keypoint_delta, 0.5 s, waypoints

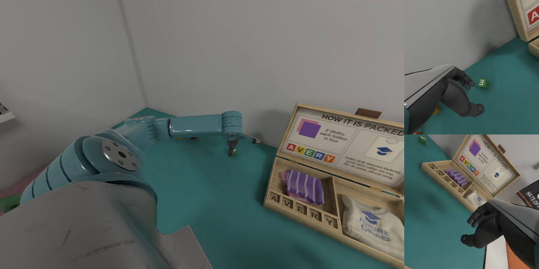R 390 442 -14, 0 100 0, 53 0 85, 31, tips 15 24 124, 21 70 125, 4 70 126. L 123 460 475, 0 100 -1, -19 -1 -98, 50, tips 15 -14 124, 21 -79 125, 4 -80 125. Base. Head 57 39. Camera 1340, 0 63 78, 100 0 0

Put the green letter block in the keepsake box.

R500500500t500500500i500500500m500499500 L522521542541500501460499502t500501500i500500500m500500500 B500500500 E500500
